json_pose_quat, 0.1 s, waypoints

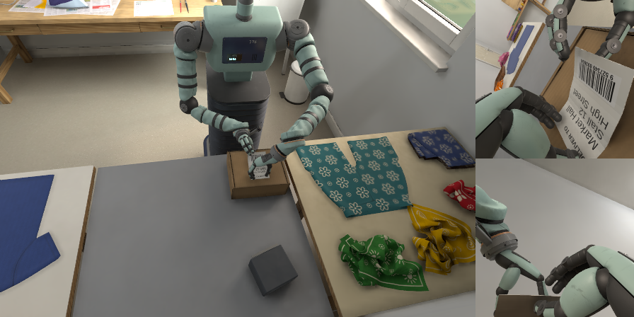R 510 -7 911, 94 32 -11, 28 -52 81, 21, tips 13 22 104, 18 55 105, 3 55 105. L 601 9 884, 21 0 -98, -1 100 0, 40, tips 13 -13 105, 18 -65 105, 3 -66 105. Base. Camera 1107 -201 1704, -58 13 -80, 13 99 6
{"right": {"position": [0.510, -0.007, 0.911], "rotation": [0.204, 0.597, 0.448, 0.633], "gripper": 0.021, "thumb": [0.013, 0.022, 0.104], "index": [0.018, 0.055, 0.105], "middle": [0.003, 0.055, 0.105]}, "left": {"position": [0.601, 0.009, 0.884], "rotation": [0.104, -0.004, 0.995, -0.001], "gripper": 0.040, "thumb": [0.013, -0.013, 0.105], "index": [0.018, -0.065, 0.105], "middle": [0.003, -0.066, 0.105]}, "base": [0.000, 0.000, 0.000]}

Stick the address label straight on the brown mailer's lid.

{"right": {"position": [0.490, -0.008, 0.913], "rotation": [0.204, 0.597, 0.447, 0.634], "index": [0.018, 0.056, 0.105], "middle": [0.003, 0.056, 0.105]}, "left": {"position": [0.601, 0.009, 0.881], "rotation": [0.103, -0.004, 0.995, -0.001], "gripper": 0.041, "thumb": [0.013, -0.014, 0.105], "index": [0.018, -0.069, 0.106], "middle": [0.004, -0.065, 0.105]}, "base": [-0.001, 0.001, -0.001]}
